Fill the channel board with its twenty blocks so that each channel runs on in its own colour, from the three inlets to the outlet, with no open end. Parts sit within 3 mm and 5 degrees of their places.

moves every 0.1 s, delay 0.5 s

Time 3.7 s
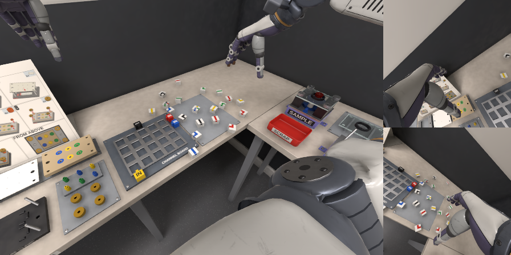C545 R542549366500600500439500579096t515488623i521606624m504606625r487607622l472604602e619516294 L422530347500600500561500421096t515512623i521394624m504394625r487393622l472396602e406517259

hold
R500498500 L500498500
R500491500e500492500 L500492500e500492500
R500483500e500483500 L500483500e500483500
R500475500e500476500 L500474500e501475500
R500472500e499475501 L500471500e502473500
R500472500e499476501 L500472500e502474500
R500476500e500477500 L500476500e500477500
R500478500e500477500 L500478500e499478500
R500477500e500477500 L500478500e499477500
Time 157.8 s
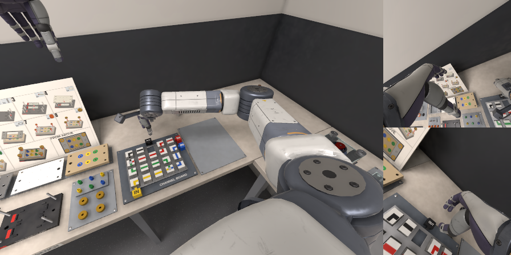C545 R456619370501600500444500583039t515520624i524573626m506573626r490541565l479539559e554571350 L422530347500600500561500421096t515512623i521394624m504394625r487393622l472396602e405517259

R530504546500493500500
R528509542500493500500
R523513535500493500500
R518515526501494500500
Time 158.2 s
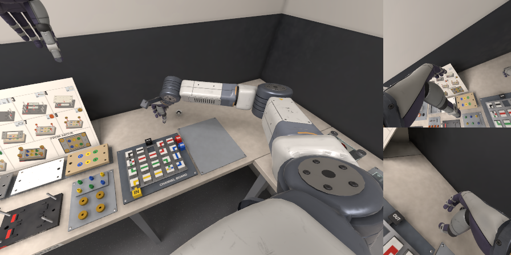C545 R468619388500600500437500577039t515520624i524573626m506573626r490540566l479539559e564568348 L422530347500600500561500421096t515512623i521394624m504394625r487393622l472396602e405517259

R511512516501496500500
R505507507
hold
R500500500
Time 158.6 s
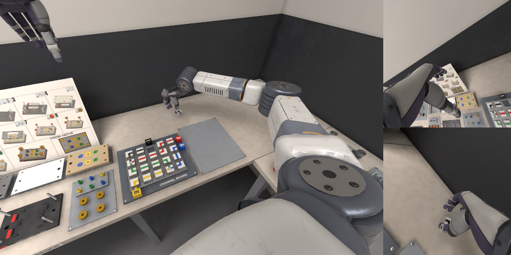C545 R480621406500600499430501571039t515520624i524573626m506573626r490540566l479539559e568567348 L422530347500600500561500421096t515512623i521394624m504394625r487393622l472396602e405517259

hold
R500501500t500501500i500498500m500499500
R500509501t500506499i500495499m500497499r500501499l500500499
R499518501t500505500i500493500m500495500r500501500l500500501
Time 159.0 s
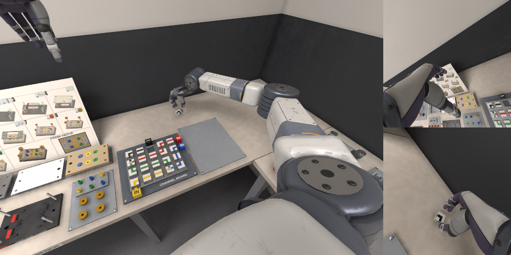C545 R485626414500600500426500567039t515520624i524573626m506573626r490540566l479539559e568568347 L422530347500600500561500421096t515512623i521394624m504394625r487393622l472396602e405517259

R500519500t500504500i500494500m500495500l500500501
R499514500t500503500i500495500m500495500r500500501
R500507500t500503500i500494500m500495500
Rt500499500i500499500m500495500
Rt500501500i500498500m500499500l500500499
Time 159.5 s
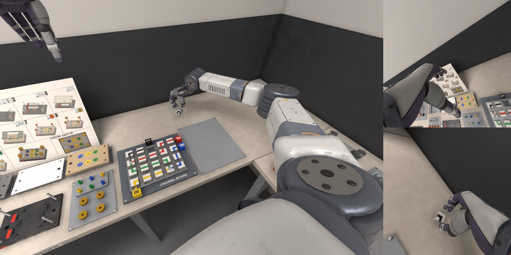C545 R485626414500600500426500567036t515521624i524571626m506572625r490540566l479539559e567569347 L422530347500600500561500421096t515512623i521394624m504394625r487393622l472396602e405517259

Rt501506499i500497499m500499499r500500498
Rt501509499i500496499r500500497l501500497
Rt501510498i499495499m500497499r500500497
Rr500500497l501501497
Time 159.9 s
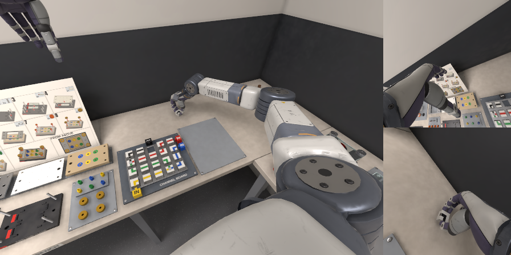C545 R485632414500600500426500567026t515525624i524565626m506566625r490540566l478539560e566571347 L422530347500600500561500421096t515512623i521394624m504394625r487393622l472396602e405517259

R500493500t500508498r500500497
R500479500r500500497l500500498e504488502
R498468497500504500500r500500497l500500498
R494466489500513500500
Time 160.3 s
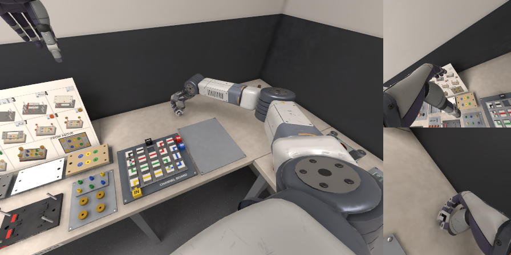C545 R485632414500600500426500567025t515525624i524564626m506565625r490540565l478539559e566571347 L422530347500600500561500421096t515512623i521394624m504394625r487393622l472396602e405517259

R491474478500523500500r500501498l500501498
R487485470500529500500
R485493466500531500500
R484498464500532500500t501507499r500501499l500501499
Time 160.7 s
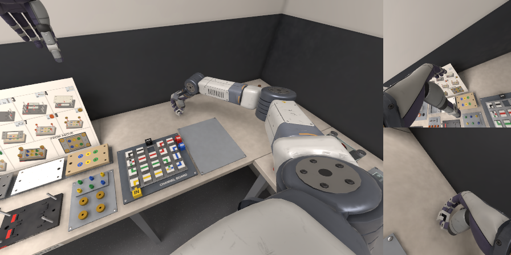C545 R485629414500600500426500567024t515526624i524564626m506565625r490540561l479540556e567570347 L422530347500600500561500421096t515512623i521394624m504394625r487393622l472396602e405517259

R483500463500532500500
R483501462500532500500
R483500462499532500500e467507505
R484500462499532500500e463507504
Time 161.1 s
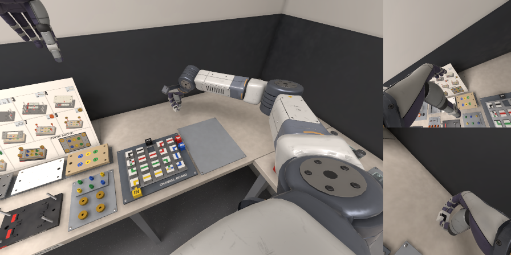C545 R482619407500600500445500583024t515526624i524564626m506565625r490541559l478541553e569565348 L422530347500600500561500421096t515512623i521394624m504394625r487393622l472396602e405517259

R484500463499532500500e459510502
R483501462499533500500e456512500
R483501462499532500500e454511498
R483501462499532499500t502508498e453501498
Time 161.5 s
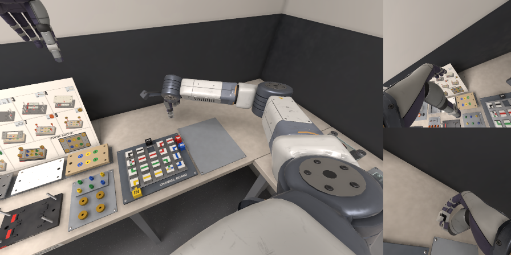C545 R476619393500600501483499599024t515525624i524564626m506565625r490542558l478541552e562568349 L422530347500600500561500421096t515512623i521394624m504394625r487393622l472396602e405517259

R483503462499532499500e454484500
R483504462499532499500e452468501
R485506464500533499500e455464499
R487507467499533500500e459469496
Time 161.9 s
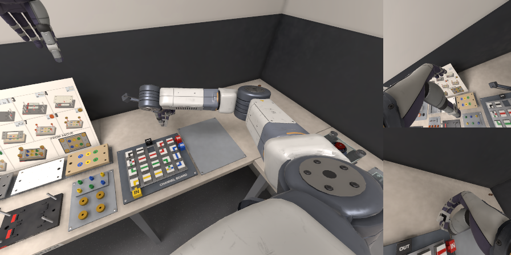C545 R470618379499600500525500597024t515525624i524564626m506565625r490542558l478541552e548572350 L422530347500600500561500421096t515512623i521394624m504394625r487393622l472396602e405517259

R489509473499530500500e466482493
R491509480499525500500e475491493
R495507487499517500500e482499494
R498504494499509500500e492501497
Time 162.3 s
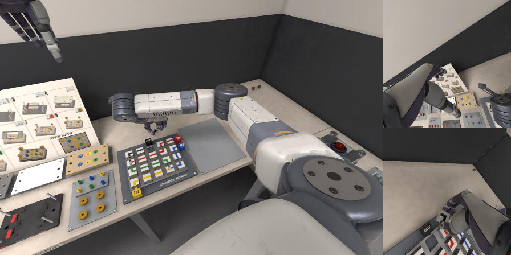C545 R464619364500600500563500578024t516525624i524564626m506565625r490542558l478541552e530567349 L422530347500600500561500421096t515512623i521394624m504394625r487393622l472396602e405517259

hold
hold
hold
R500507500500501500500e499497500
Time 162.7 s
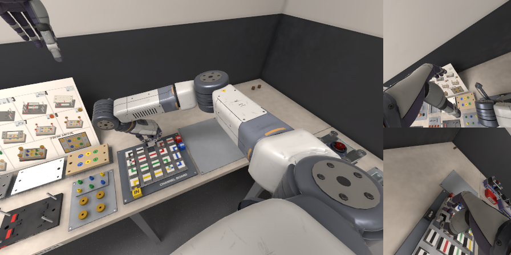C545 R460622353500600501588500548024t516525624i524564626m506565625r490542558l478541552e517559347 L422530347500600500561500421096t515512623i521394624m504394625r487393622l472396602e406517259

R500513500500503500500e496496499
R500515500e493497498
R500512500e496497499
R500508500t500508499i500495498e496496499
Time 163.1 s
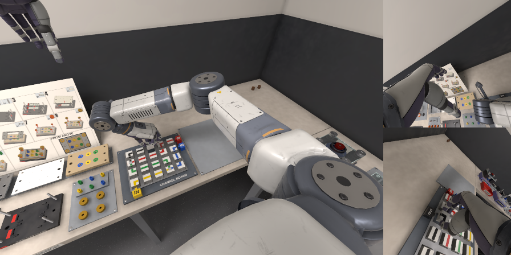C545 R459624352500600500591500541024t516525624i524564626m506565625r490542558l478541552e515560346 L422531347500600500561500421096t515512623i521394624m504394625r487393622l472396602e405517259

R501504500t500506499i500496498m500498499e498494500
R500501500t500502500i500499500m500499500e498493500
Rt500499500i499502501m500502501e499493500
R500500500t500497500i499504501m500504501
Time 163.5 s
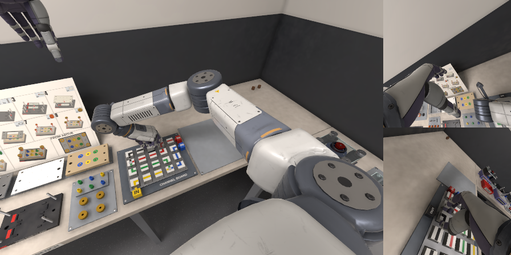C545 R459628352500600500592500538024t516525624i524564626m506565625r490542558l478541552e514559346 L422530347500600500561500421096t515512623i521394624m504394625r487393622l472396602e406517259

Rm500505500
hold
hold
Rt500498499m500504501
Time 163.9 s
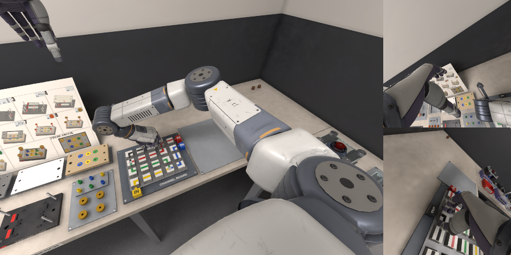C545 R459628352500600500592500538025t515524625i524564626m506564625r490542558l478541552e512556346 L422530347500600500561500421096t515512623i521394624m504394625r487393622l472396602e406517259

Rt500497500m500505502
R500498500t500497500
R500487500m500506501e498484500
R503477500500498500500t500489500i500512499m500514501r500500502l500500501e502471501 Le499497500
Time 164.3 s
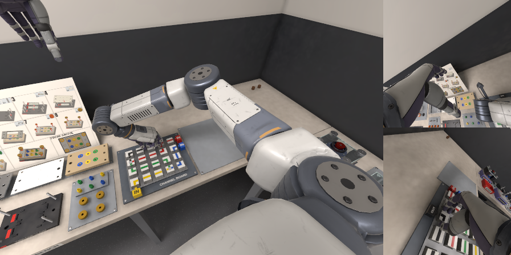C545 R459628352500600500592500538029t516523624i523567627m506566624r490542558l478541552e512555346 L422530347500600500561500421096t515512623i521394624m504394625r487393622l472396602e406517259

R510472501500491501500t500484500i500519499m500519500r500499505l501498503e511460504
R520475501500483500500t500489500m500513500r500500504l500499503e524465507
R532475502500476500500i500508499m500505499r500500503l501497503e539468510
R540477503500472500500r500500502l501498503e549473510
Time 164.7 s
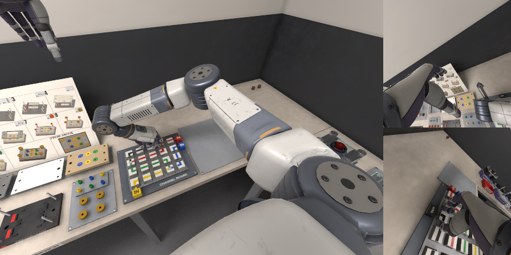C545 R459628352500600500592500538032t516521624i523568627m506569625r490542558l478541552e512555346 L422530347500600500561500421096t515512623i521394624m504394625r487393622l472396602e406517259

R546479503500471500500m500499500l501499503e559477509
R548481503500470500500t500501500r500500502e564479505
R550481502500470499500
R552482502500470499500r500499502l500500501e579493496
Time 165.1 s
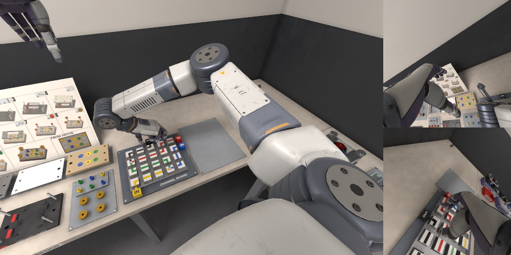C545 R464618352500600500586500551063t515508624i523585626m506587626r490541562l478540555e516543347 L422530347500600500561500421096t515512623i521394624m504394625r487393622l472396602e406517259

R554483502499471499500
R556484503499471500500
R558484503500470500500
R556485502500471500500
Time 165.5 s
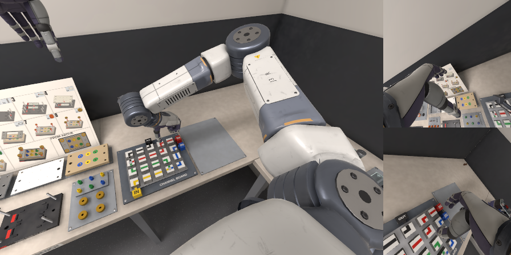C545 R481610353499600500560500580063t515508624i523586625m506586625r490541564l479539558e537533351 L422530347500600500561500421096t515512623i521394624m504394625r487393622l472396602e405517259

R548488501500476500500
R537491501500482500500
R520496501501490499500
hold
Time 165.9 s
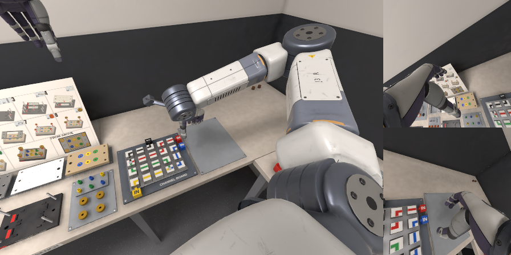C545 R502604354500600500524500597063t515508624i523586625m506585625r490540566l479538559e570532347 L422530347500600500561500421096t515512623i521394624m504394625r487393622l472396602e406517258

R500500501
hold
hold
hold
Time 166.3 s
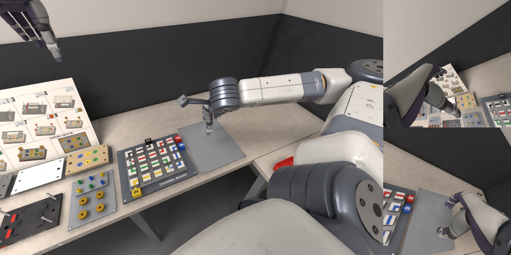C545 R519599355499600500495500600063t515508624i523586625m506585625r490540566l479538559e602544330 L422530347500600500561500421096t515512623i521394624m504394625r487393622l472396602e405517259

R500500500
hold
hold
hold
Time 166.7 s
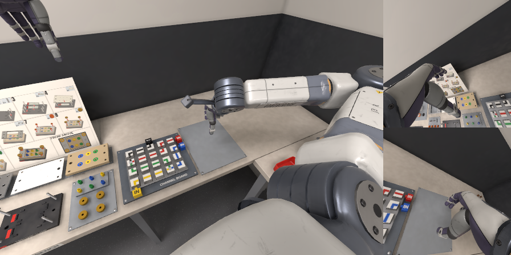C545 R520599355500600501493499600063t515508624i523586625m506585625r490540566l479538559e606546327 L422530347500600500561500421096t515512623i521394624m504394625r487393622l472396602e406517259

hold
hold
hold
hold
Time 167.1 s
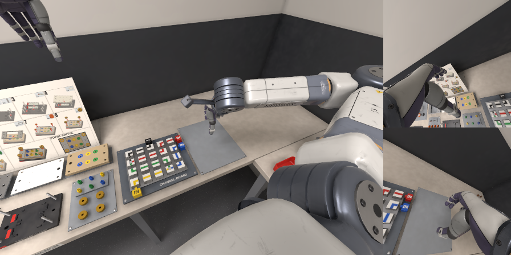C545 R520599355500600501493499600063t515508624i523586625m506585625r490540566l479538559e606546327 L422530347500600500561500421096t515512623i521394624m504394625r487393622l472396602e406517259

hold
hold
hold
hold
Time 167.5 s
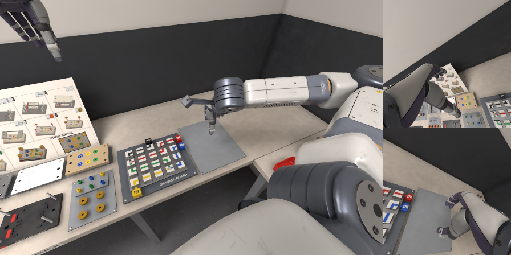C545 R520599355500600501493499600063t515508624i523586625m506585625r490540566l479538559e605546328 L422530347500600500561500421096t515512623i521394624m504394625r487393622l472396602e405517259

hold
hold
hold
hold
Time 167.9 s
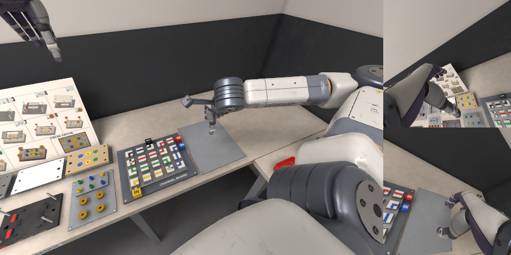C545 R520599355500600501493499600063t515508624i523586625m506585625r490540566l479538559e605546328 L422530347500600500561500421096t515512623i521394624m504394625r487393622l472396602e406517259

done
